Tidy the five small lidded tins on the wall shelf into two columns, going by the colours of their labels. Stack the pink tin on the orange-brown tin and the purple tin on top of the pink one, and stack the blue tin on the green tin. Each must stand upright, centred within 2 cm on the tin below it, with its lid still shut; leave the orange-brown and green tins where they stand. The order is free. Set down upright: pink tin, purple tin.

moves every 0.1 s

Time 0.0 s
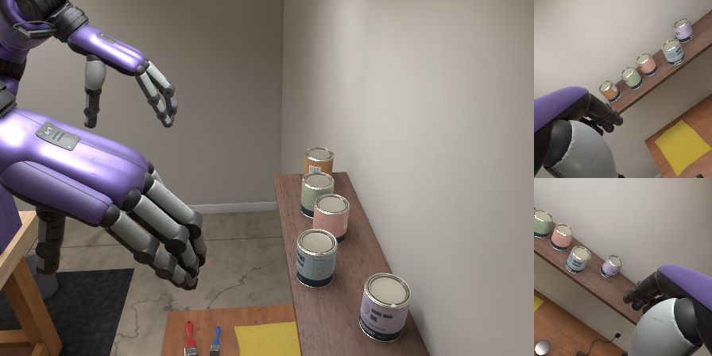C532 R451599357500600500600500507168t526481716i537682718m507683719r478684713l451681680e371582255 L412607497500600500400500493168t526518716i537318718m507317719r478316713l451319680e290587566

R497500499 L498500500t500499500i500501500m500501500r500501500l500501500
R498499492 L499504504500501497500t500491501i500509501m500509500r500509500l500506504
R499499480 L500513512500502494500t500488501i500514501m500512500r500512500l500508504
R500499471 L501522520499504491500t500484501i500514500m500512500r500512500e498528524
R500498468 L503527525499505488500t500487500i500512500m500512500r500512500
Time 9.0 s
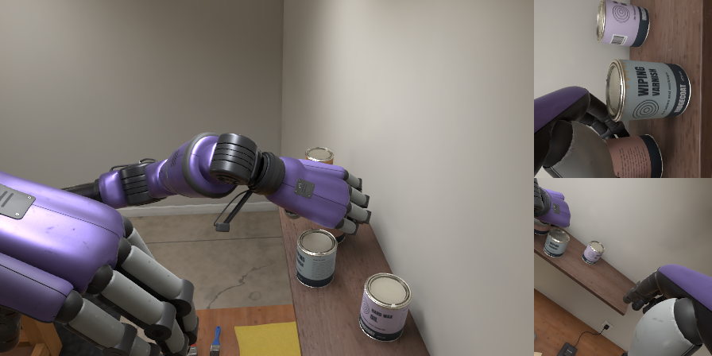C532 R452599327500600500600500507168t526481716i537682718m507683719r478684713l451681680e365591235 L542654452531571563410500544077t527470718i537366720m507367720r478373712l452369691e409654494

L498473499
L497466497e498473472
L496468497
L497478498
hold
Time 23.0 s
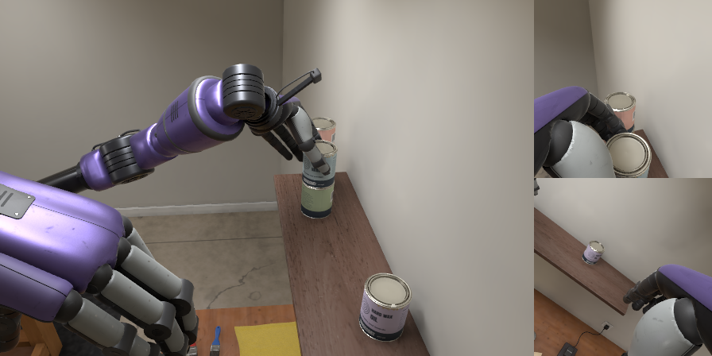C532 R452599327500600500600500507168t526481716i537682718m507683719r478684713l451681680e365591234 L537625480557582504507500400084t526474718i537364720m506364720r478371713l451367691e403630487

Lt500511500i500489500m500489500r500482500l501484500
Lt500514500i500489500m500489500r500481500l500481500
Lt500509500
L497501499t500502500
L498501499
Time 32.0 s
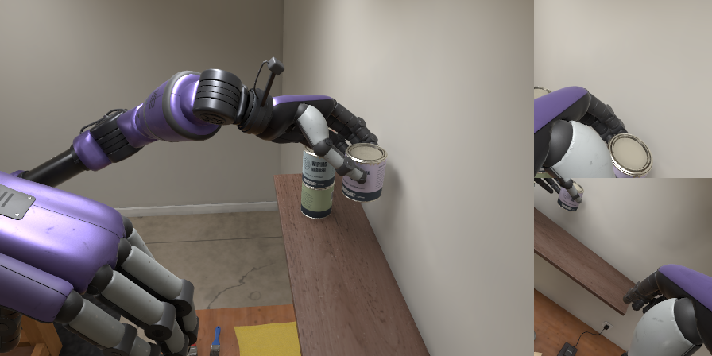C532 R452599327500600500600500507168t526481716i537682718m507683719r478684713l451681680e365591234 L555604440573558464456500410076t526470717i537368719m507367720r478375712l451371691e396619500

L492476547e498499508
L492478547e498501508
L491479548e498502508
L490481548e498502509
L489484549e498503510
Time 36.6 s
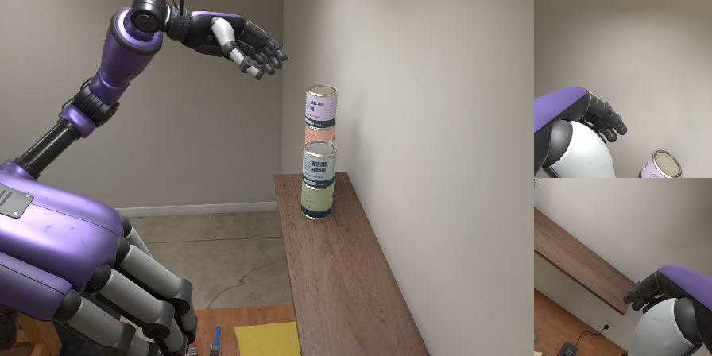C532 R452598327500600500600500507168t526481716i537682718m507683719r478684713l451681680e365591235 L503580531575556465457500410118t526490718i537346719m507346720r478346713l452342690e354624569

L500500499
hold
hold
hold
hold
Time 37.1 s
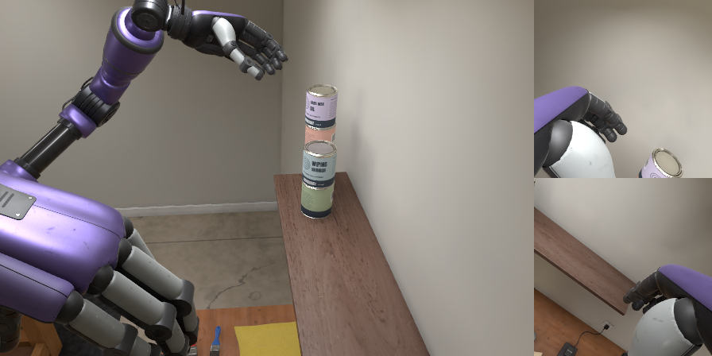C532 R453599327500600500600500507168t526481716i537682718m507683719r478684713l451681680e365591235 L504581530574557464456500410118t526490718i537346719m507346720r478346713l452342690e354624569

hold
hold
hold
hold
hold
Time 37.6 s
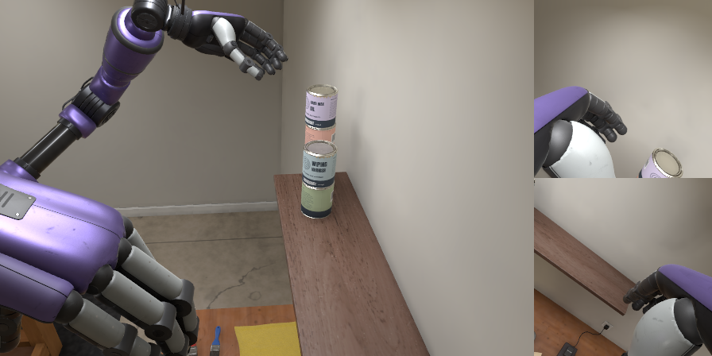C532 R453599327500600500600500507168t526481716i537682718m507683719r478684713l451681680e365591235 L504581530574557464456500410118t526490718i537346719m507346720r478346713l452342690e354624569

hold
hold
hold
hold
hold
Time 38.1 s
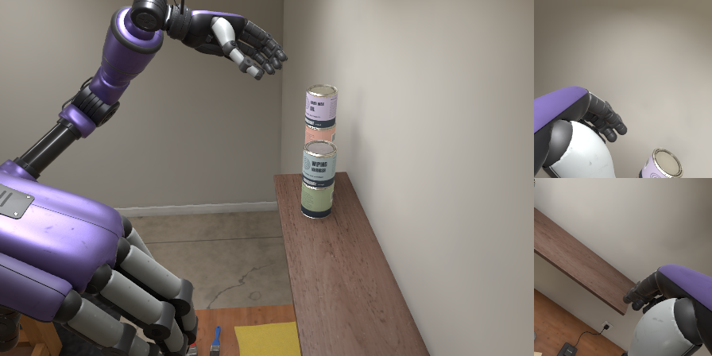C532 R452598327500600500600500507168t526481716i537682718m507683719r478684713l451681680e365591235 L504580530574557464456500410118t526490718i537346719m507346720r478346713l452342690e354624569

done
